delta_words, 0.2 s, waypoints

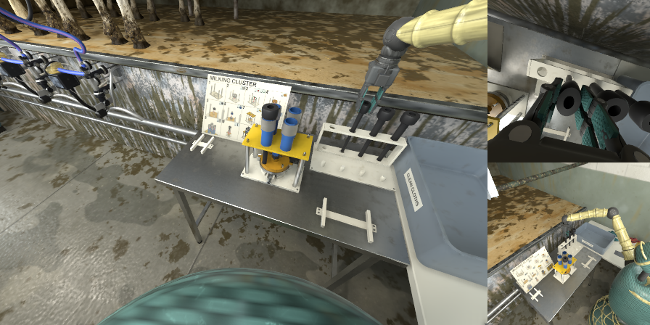R 472 363 666, 0 100 0, 94 0 -35, 33. Camera 623, 0 71 70, 100 0 0

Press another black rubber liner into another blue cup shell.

R up 80 tipaway 0 close 10
